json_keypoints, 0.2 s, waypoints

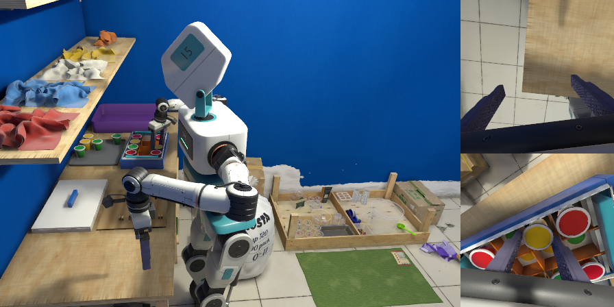R 167 -535 65, 12 -17 -98, 79 61 0, 59. L 380 350 162, 0 0 -100, 0 -100 0, 128. Base. Camera 462 1201 956, -35 -81 -47, -93 37 5
{"right": {"points": [152.0, -515.1, 182.7, 135.5, -559.2, 65.4, 198.4, -510.7, 65.2]}, "left": {"points": [379.6, 349.6, 281.8, 379.8, 275.6, 161.9, 379.6, 423.6, 161.8]}, "base": [0.0, 0.0, 0.000]}

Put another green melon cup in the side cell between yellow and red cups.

{"right": {"points": [151.9, -515.0, 195.6, 135.5, -559.2, 78.4, 198.3, -510.7, 78.2]}}
